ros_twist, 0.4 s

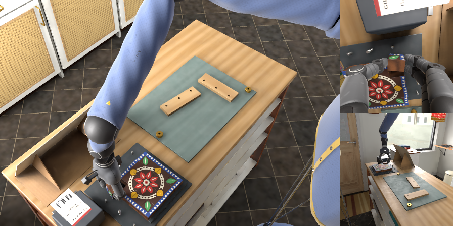R 746 137 56, 0 1 -100, 82 -57 0, 39, tips 0 -31 176, 15 30 178, -15 30 178. Base. Camera 396 609 1189, 18 -58 -79, -95 -31 1

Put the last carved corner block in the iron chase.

twist: {linear: {x: 0.000, y: 0.001, z: 0.039}, angular: {x: 0.00, y: 0.00, z: 0.00}}
gripper: {position: 0.024}
thumb: {thumb_x: 0.000, thumb_y: -0.004, thumb_z: 0.002}
index: {index_x: 0.000, index_y: 0.005, index_z: 0.003}
middle: {middle_x: 0.000, middle_y: 0.002, middle_z: 0.001}
cmd_vel: {linear: {x: 0.000, y: 0.000}, angular: {z: 0.000}}
